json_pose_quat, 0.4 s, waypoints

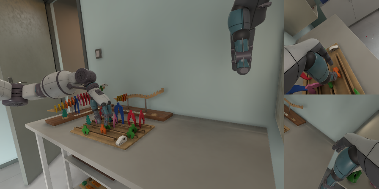R 518 -620 326, 0 0 -100, 100 0 0, 119, tips 21 -14 152, 30 130 154, 6 130 155. L 592 -55 82, -1 1 -100, 3 100 1, 13, tips 21 -35 153, 23 -81 155, 9 -54 93. Base. Camera 90 -601 338, 84 51 -18, 51 -86 -6
{"right": {"position": [0.518, -0.620, 0.326], "rotation": [0.000, 0.707, 0.707, 0.000], "gripper": 0.119, "thumb": [0.021, -0.014, 0.152], "index": [0.030, 0.130, 0.154], "middle": [0.006, 0.130, 0.155]}, "left": {"position": [0.592, -0.055, 0.082], "rotation": [0.003, -0.016, -1.000, -0.003], "gripper": 0.013, "thumb": [0.021, -0.035, 0.153], "index": [0.023, -0.081, 0.155], "middle": [0.009, -0.054, 0.093]}, "base": [0.000, 0.000, 0.000]}

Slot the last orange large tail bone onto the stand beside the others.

{"left": {"position": [0.592, -0.055, 0.065], "rotation": [-0.001, -0.021, -1.000, -0.003], "gripper": 0.003, "thumb": [0.021, -0.040, 0.153], "index": [0.024, -0.073, 0.155], "middle": [0.009, -0.054, 0.092]}}
